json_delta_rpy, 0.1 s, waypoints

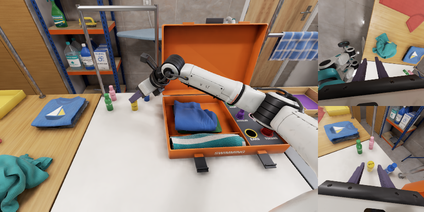R 667 -158 884, 59 34 -73, 50 -87 -1, 50. L 353 355 1021, 14 -26 -96, 99 2 14, 31. Base. Head -24 40. Camera 148 -35 1271, 70 -31 -64, -41 -91 0

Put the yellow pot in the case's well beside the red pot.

{"right": {"position": {"x": 6.0, "y": 4.3, "z": -7.7}, "rotation": {"roll": 0.0, "pitch": -0.2, "yaw": -0.1}, "grip": 0.37}}
